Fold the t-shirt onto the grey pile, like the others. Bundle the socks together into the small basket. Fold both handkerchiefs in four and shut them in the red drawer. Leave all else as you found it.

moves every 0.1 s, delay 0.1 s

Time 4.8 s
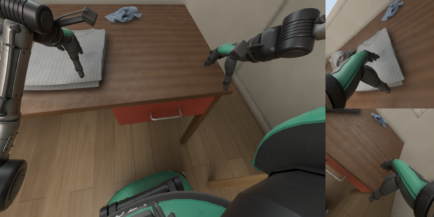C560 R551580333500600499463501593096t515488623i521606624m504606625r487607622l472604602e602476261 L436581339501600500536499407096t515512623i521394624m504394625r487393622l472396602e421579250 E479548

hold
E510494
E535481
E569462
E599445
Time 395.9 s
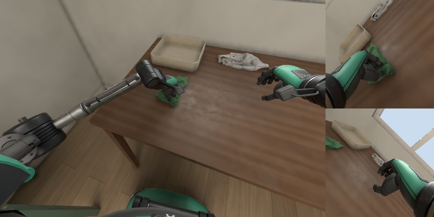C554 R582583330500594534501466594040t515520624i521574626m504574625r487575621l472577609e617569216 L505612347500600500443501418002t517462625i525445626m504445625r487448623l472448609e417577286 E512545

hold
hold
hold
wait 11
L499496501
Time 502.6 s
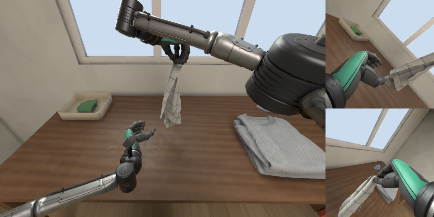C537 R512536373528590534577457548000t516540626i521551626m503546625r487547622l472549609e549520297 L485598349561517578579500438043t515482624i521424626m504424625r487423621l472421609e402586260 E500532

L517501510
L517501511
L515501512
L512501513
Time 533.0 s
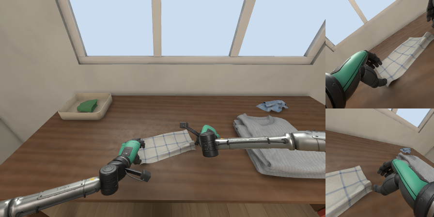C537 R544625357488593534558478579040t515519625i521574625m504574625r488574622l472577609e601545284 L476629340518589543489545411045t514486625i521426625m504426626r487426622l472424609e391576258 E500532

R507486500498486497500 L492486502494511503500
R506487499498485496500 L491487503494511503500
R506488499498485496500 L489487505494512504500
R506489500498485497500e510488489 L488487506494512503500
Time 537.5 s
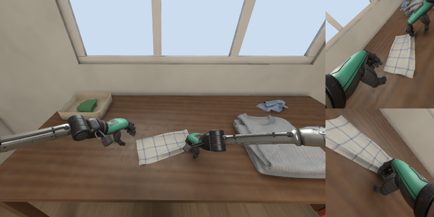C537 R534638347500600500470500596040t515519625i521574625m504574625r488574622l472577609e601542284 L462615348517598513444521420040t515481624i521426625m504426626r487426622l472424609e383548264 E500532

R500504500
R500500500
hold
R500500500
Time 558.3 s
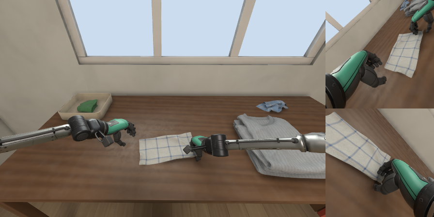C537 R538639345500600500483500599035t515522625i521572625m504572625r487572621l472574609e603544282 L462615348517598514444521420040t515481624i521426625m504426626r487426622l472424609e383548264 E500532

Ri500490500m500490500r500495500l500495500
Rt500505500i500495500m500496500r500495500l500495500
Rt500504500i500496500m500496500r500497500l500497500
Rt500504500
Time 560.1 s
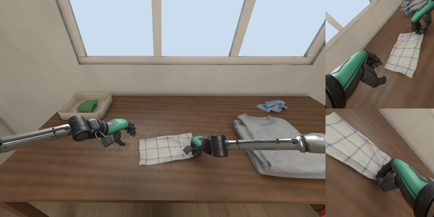C537 R538639345500600500483500599004t515537624i521555625m504557625r487553622l472555609e603544282 L462615348517598514444521420040t515481624i521426625m504426626r487426622l472424609e383548264 E500532

Rr500499500l500499500
hold
Rt500499500r500499500l500499500
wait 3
R500499500t500501500i500499500m500499500
R500499499t501506499i500497499m500498500
Rt501511497i500494498m500497499
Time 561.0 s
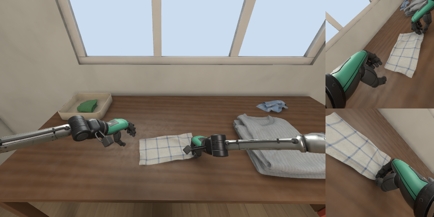C537 R538639345500600500483500599004t515537624i521555625m504557625r487551622l472553609e603544282 L462615348517598513444521420040t515481624i521426625m504426626r487426622l472424609e383548264 E500532

Rt501512496i500494498m500496499r500499500l500499500
Ri500494498
Rt501509497
Ri499493498r500499500l500499500
Rm500498499
Rt501509497r500499500l500499500
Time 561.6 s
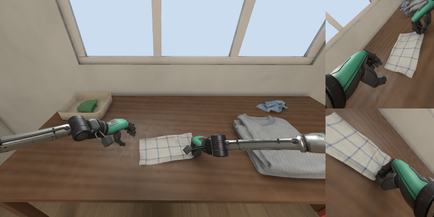C537 R538639345500600500483500599000t515542623i521553625m504553624r487550622l472552609e603544282 L462615348517598513444521420040t515481624i521426625m504426626r487426622l472424609e383548264 E500532

Ri500493497r500499500l500499500
hold
Rt502510496r500499500
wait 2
R500497501
R499493502501500501500
R498490504502500502500
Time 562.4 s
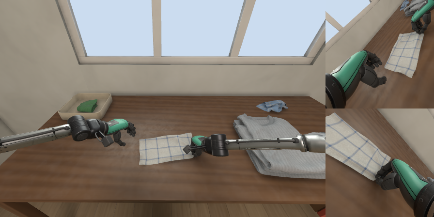C537 R538638345499600500483500599000t515542623i522553625m504553624r487549622l472551609e603544282 L462615348517598513444521420040t515481624i521426625m504426626r487426622l472424609e383548264 E500532

R497488505502500502500
R496486505502499503500
R496486505502499503500
R497487505502500503500
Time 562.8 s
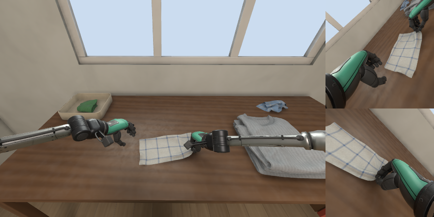C537 R537633347495600503482496598000t515542623i522553625m504553624r487549622l472551609e605543281 L462615348517598513444521420040t515481624i521426625m504426626r487426622l472424609e383548264 E500532

R497487505
R498489504501500502500
R498492502
R499496501501500501500
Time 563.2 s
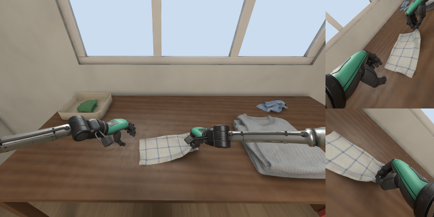C537 R535628349492600505482494598000t515543623i522553625m504553624r487549622l472551609e606541280 L462615348517598513444521420040t515481624i521426625m504426626r487426622l472424609e383548264 E500532

hold
hold
R498497502
R496493505500499501500e497493503
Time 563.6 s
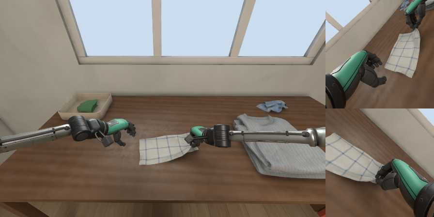C537 R535628350492599506482493598000t515543623i522553625m504553624r487549622l472551609e606541280 L462615348517598513444521420040t515481624i521426625m504426626r487426622l472424609e383548264 E500532

R494488510500498503500
R493485513500498503500
R492485514500498503500
R491486514501498503500
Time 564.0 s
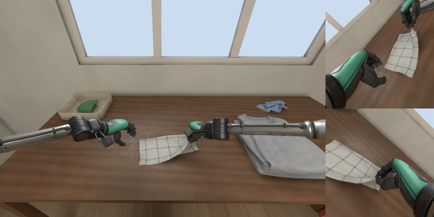C537 R532623354488599505480492598000t515543623i522553625m504553624r487549622l472551609e604539281 L462615348517598513444521420040t515481624i521426625m504426626r487426622l472424609e383548264 E500532

R491488514501497503500
R492489515500497503500
R492490516500498504500
R492491516500498504500
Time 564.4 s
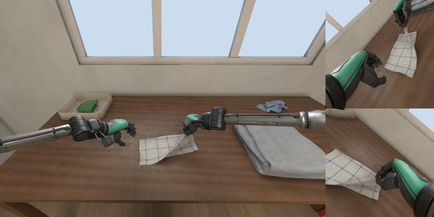C537 R528618361483598505477491597000t515543623i522553625m504553624r487549622l472551609e601536284 L462615348517598513444521420040t515481624i521426625m504426626r487426622l472424609e383548264 E500532

R491493516501498503500e488495509
R491494516501499502500
R491495517501499502500
R491495518501499503500
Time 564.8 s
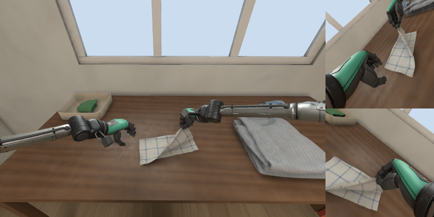C537 R524615368479598506475489596000t515543623i522553625m504553624r487549622l472551609e596534287 L462615348517598513444521420040t515481624i521426625m504426626r487426622l472424609e383548264 E500532

R491496518500499502500
R491496518500499502500
R491496519501499502500
R492498519501499502500
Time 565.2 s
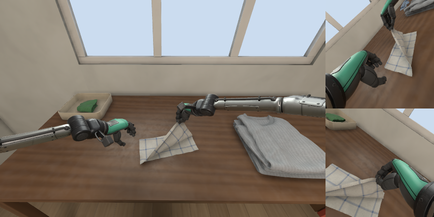C537 R520613376476597505474488596000t515543623i522553625m504553624r487549622l472551609e590534291 L462615348517598514444521420040t515481624i521426625m504426626r487426622l472424609e383548264 E500532

R493498516501499502500e486503507
R495499511501499502500e490503505
R498499506e495501502
hold
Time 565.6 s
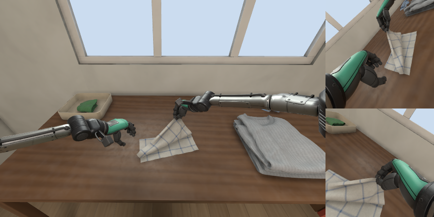C537 R517613382473596506473486595000t515543623i522553625m504553624r487549622l472551609e585536294 L462615348517598513444521420040t515481624i521426625m504426626r487426622l472424609e383548264 E500532

hold
hold
hold
R500501504
R501502509502501499500
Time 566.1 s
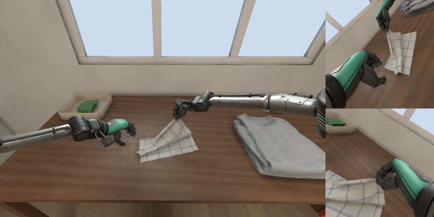C537 R517613382473596506473486595000t515543623i522553625m504553624r487549622l472551609e584536294 L462615348517598513444521420040t515481624i521426625m504426626r487426622l472424609e383548264 E500532

R501504515503501499500
R501506519504501499500
R502508519504502498500
R502508519504502498500
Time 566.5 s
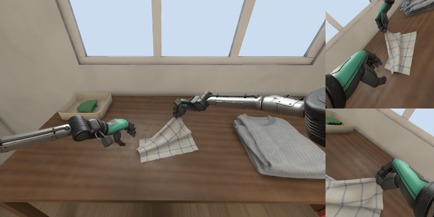C537 R518615388474596510473483595000t515543623i522553625m504553624r487549622l472551609e580539295 L462615348517598513444521420040t515481624i521426625m504426626r487426622l472424609e383548264 E500532

R503509518505502499500
R503510517505502499500
R503510516505502498500
R503511515506502498500
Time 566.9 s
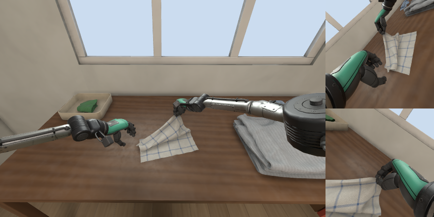C537 R519619396477596517476478594000t515543623i522553625m504553624r487549622l472551609e574545297 L462615348517598513444521420040t515481624i521426625m504426626r487426622l472424609e383548264 E500532

R504513514506503499500
R504515513507503499500
R505517512507503498500
R505517511506502498500
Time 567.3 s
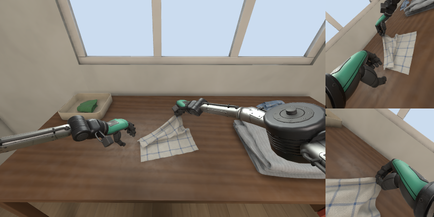C537 R520624402479594526478470593000t515543623i522553625m504553624r487549622l472551609e567551297 L462615348517598513444521420040t515481624i521426625m504426626r487426622l472424609e383548264 E500532

R504514509505502499500
R503511506504502499500
R502506503
hold
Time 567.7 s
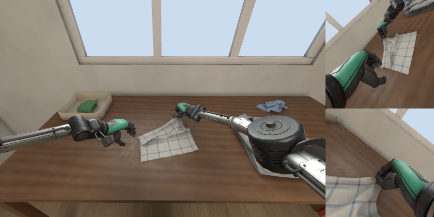C537 R522630406482593533480464591000t515543623i522553625m504553624r487549622l472551609e561559296 L462615348517598513444521420040t515481624i521426625m504426626r487426622l472424609e383548264 E500532

R500500501501500500500
hold
hold
hold
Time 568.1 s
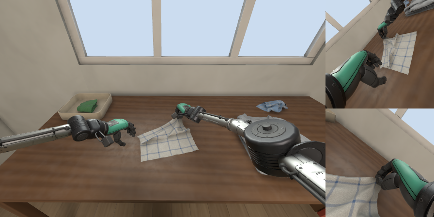C537 R522631406483592534480463591000t515543623i522553625m504553624r487549622l472551609e560560296 L462615348517598513444521420040t515481624i521426625m504426626r487426622l472424609e383548264 E500532

hold
R500499499t501509497
Rt501501499i499500499m500504500r500507501l499506501
Rt500487502i499512501m500514502r500514501l498516501
Rt500477502i499519501m500517501r499524500l500523500
